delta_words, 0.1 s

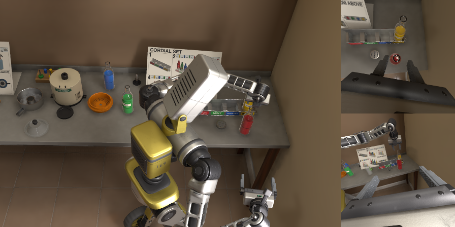R 438 1288 808, 16 16 97, 99 -7 -15, 110. L 509 1336 1289, 12 86 49, 97 0 -24, 50. Base. Camera 1588, 5 75 66, 100 -6 0

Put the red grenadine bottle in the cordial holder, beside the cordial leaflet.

R right 0 L left 2 down 8 near 15 ccw 3 B500500500
